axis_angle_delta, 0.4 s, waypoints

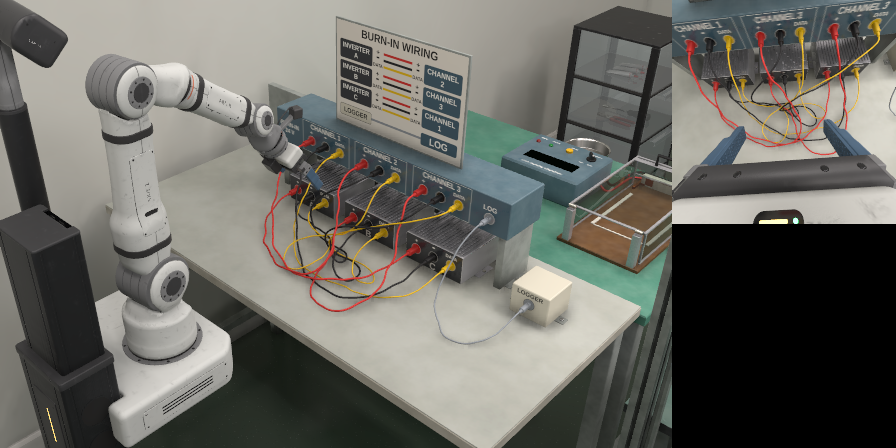R 507 39 284, 57 -1 -82, -2 -100 -1, 110. Camera -623 -1156 1173, 61 59 -53, 69 -73 -1

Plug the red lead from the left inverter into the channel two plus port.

done
